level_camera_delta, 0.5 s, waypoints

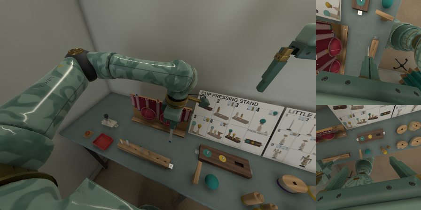R 310 137 199, 0 100 0, 93 0 -37, 110. L 59 341 258, 0 100 0, -38 0 -93, 1. Base. Head 22 42. Camera 636, 0 67 74, 100 0 0

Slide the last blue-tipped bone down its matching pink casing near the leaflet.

R500500500 L558420629500500500499 B500500500 E499499
